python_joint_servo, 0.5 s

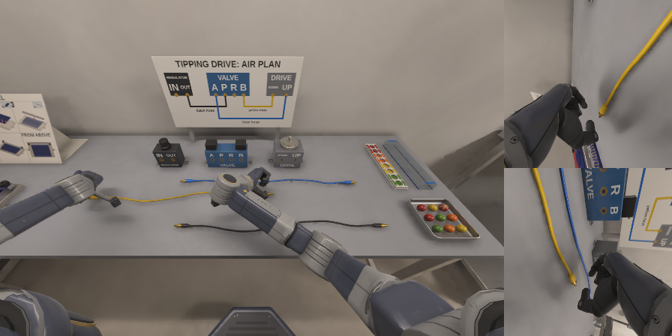R joints -14 42 -45 73 -28 -105 24, 531 -57 42, 2 -72 -69, 100 5 -2, 14, tips 17 26 106, 17 68 108, 6 43 74, -10 40 66, -21 39 60. L joints 76 85 -115 77 25 -41 30, 513 621 42, -3 71 -70, -100 -3 2, 15, tips 17 -26 106, 17 -68 107, 6 -44 74, -10 -40 66, -22 -39 59. Torso joints 575. Base. Head 0 46. Camera 114 3 588, 70 0 -72, 0 -100 0
right.servo_j([-0.247, 0.737, -0.794, 1.268, -0.488, -1.839, 0.414])
right.gripper.move(0.014)
right.move_thumb(0.017, 0.026, 0.106)
right.move_index(0.017, 0.068, 0.108)
right.move_middle(0.006, 0.043, 0.074)
right.move_ring(-0.010, 0.040, 0.066)
right.move_little(-0.021, 0.039, 0.060)
left.servo_j([1.333, 1.488, -2.002, 1.343, 0.444, -0.723, 0.517])
left.gripper.move(0.015)
left.move_thumb(0.017, -0.026, 0.106)
left.move_index(0.017, -0.068, 0.107)
left.move_middle(0.006, -0.044, 0.074)
left.move_ring(-0.010, -0.040, 0.066)
left.move_little(-0.022, -0.039, 0.059)
torso.move(0.575)
base.move(0.000, 0.000, 0.000)
head.move(0.000, 0.799)

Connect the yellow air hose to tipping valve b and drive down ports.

right.servo_j([-0.263, 0.723, -0.790, 1.212, -0.493, -1.808, 0.461])
right.gripper.move(0.015)
right.move_index(0.017, 0.068, 0.107)
left.servo_j([1.323, 1.438, -2.006, 1.304, 0.394, -0.709, 0.533])
left.move_ring(-0.010, -0.041, 0.066)
left.move_little(-0.021, -0.039, 0.059)
head.move(-0.002, 0.798)
